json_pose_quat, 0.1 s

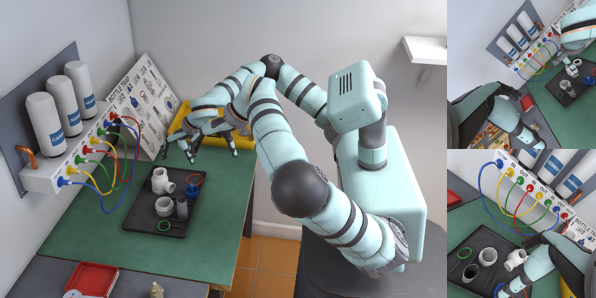R 601 -169 199, -5 15 -99, 96 -26 -9, 81, tips 13 -10 103, 18 89 104, 3 90 105. L 455 30 387, 0 0 -100, -100 0 0, 81, tips 13 10 103, 18 -89 104, 3 -90 105. Base. Camera 343 818 991, 9 -80 -60, -99 -11 0
{"right": {"position": [0.601, -0.169, 0.199], "rotation": [0.077, -0.794, -0.603, -0.025], "gripper": 0.081, "thumb": [0.013, -0.010, 0.103], "index": [0.018, 0.089, 0.104], "middle": [0.003, 0.090, 0.105]}, "left": {"position": [0.455, 0.030, 0.387], "rotation": [0.000, -0.707, 0.707, 0.000], "gripper": 0.081, "thumb": [0.013, 0.010, 0.103], "index": [0.018, -0.089, 0.104], "middle": [0.003, -0.090, 0.105]}, "base": [0.000, 0.000, 0.000]}

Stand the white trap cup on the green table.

{"right": {"position": [0.607, -0.178, 0.199], "rotation": [0.017, -0.789, -0.615, -0.004]}, "left": {"rotation": [0.001, -0.707, 0.707, -0.001]}}
